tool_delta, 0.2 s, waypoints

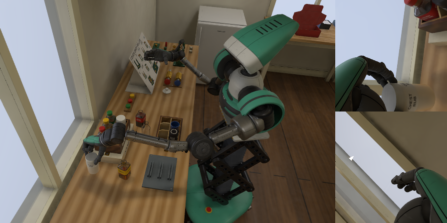R -24 676 1213, -21 -10 -97, -92 -31 23, 96, tips 15 -12 123, 21 106 124, 4 106 125, -13 107 122, -28 104 102. L -275 856 668, -35 88 -31, 67 0 -74, 43, tips 15 -16 124, 24 -74 126, 6 -74 125, -9 -41 58, -21 -40 53. Base. Camera 1061, 3 66 75, 100 -5 0

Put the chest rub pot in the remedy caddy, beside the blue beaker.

R500500500 L495499451503500506485t501485498i499508499m500506498r499499499l500499499 B500500500
